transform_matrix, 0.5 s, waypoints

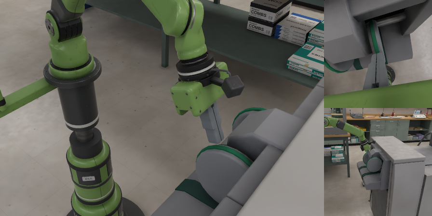R 549 -88 1038, 39 0 -92, 0 -100 0, 0. Camera 747 -493 1471, -49 61 -62, 77 64 1
matrix: 0.919 0.002 0.393 0.549 0.002 -1.000 0.000 -0.088 0.393 0.001 -0.919 1.038; gripper: 0.000

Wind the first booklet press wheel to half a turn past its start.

matrix: 0.921 0.001 0.390 0.494 0.001 -1.000 0.000 -0.089 0.390 0.001 -0.921 0.955
